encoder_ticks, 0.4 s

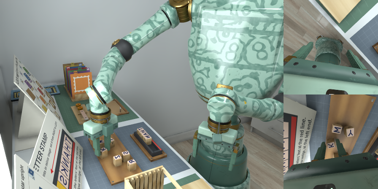R joints 52 36 -63 68 87 -91 153, 512 -295 818, 0 1 -100, -99 15 0, 33. L joints 12 -3 -35 98 53 -136 86, 345 42 819, 0 0 -100, 0 -100 0, 110. Torso joints 398. Base. Camera 1010 177 1315, -78 -49 -39, -54 84 2
2638,2456,1328,2822,3034,1008,3790,33,2187,2011,1649,3165,2648,506,3031,110,398,0,0,2048

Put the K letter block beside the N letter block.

2636,2456,1327,2822,3029,1012,3790,19,2188,2011,1649,3165,2648,507,3031,110,398,0,0,2048
